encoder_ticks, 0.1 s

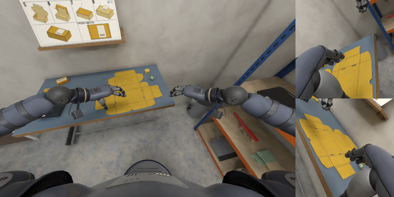R joints 38 74 -49 129 82 -34 -9, 439 -171 1003, 20 28 -94, 54 77 34, 96, tips 15 -12 123, 21 106 124, 4 106 125, -13 107 122, -28 104 102. L joints 35 74 -45 130 82 -35 -9, 438 171 1005, 20 -28 -94, -54 77 -34, 96, tips 15 12 123, 21 -106 124, 4 -106 125, -13 -107 122, -28 -104 102. Torso joints 727. Base. Head 0 52. Camera 124 -1 1431, 62 0 -79, 0 -100 0
2480,2894,1494,3519,2978,1664,1950,96,15,-12,123,21,106,124,4,106,125,-13,107,122,-28,104,102,2451,2892,1531,3521,2984,1651,1941,96,15,12,123,21,-106,124,4,-106,125,-13,-107,122,-28,-104,102,727,0,0,2048,2048,2639

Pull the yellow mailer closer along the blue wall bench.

2481,2893,1494,3518,2987,1663,1939,96,15,-12,123,21,106,124,4,106,125,-13,107,122,-28,104,102,2450,2895,1531,3524,2984,1653,1941,96,15,12,123,21,-106,124,4,-106,125,-13,-107,122,-28,-104,102,727,16,1,2115,2049,2639
